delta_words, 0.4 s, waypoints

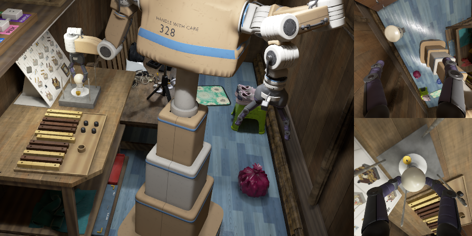R -434 986 1711, 1 100 -1, 83 -1 -56, 46, tips 0 -31 146, 0 32 147. L 302 646 893, 0 100 0, -92 0 40, 126, tips 0 75 146, 0 -74 147. Base. Camera 1113, 4 57 82, 100 -7 0

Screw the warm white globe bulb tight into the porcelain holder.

R left 1 up 1 tipaway 0 open 14t500492500i500507500 L right 0 B500500500
